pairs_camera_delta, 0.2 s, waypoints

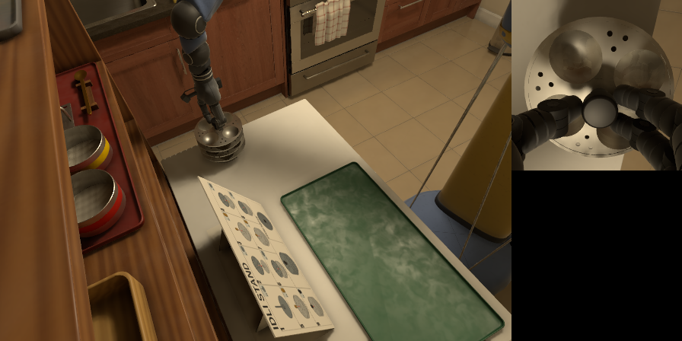R -135 -169 1110, 12 60 79, -51 -65 57, 26, tips 0 -25 176, 15 25 178, -15 23 179. Camera 912, -11 -61 -79

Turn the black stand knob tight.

position x=-1 y=+0 z=+0 rotation rx=+1.9 ry=+8.8 rz=+12.2 grip=-4 thumb thumb_x=+0 thumb_y=+2 thumb_z=-1 index index_x=+0 index_y=-5 index_z=-1 middle middle_x=+0 middle_y=-4 middle_z=-2
